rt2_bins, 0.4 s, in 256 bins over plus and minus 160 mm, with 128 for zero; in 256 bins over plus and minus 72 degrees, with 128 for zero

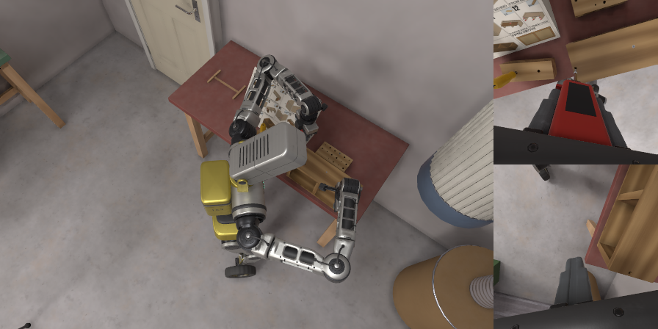R 415 -77 281, 0 0 -100, 22 98 0, 0. L 310 226 366, 0 0 -100, 30 -95 0, 42. Base. Camera 34 -481 1580, 2 43 -90, 100 -7 -2

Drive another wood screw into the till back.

0 128 128 128 128 128 128 255 128 128 116 128 128 128 181 128 128 128
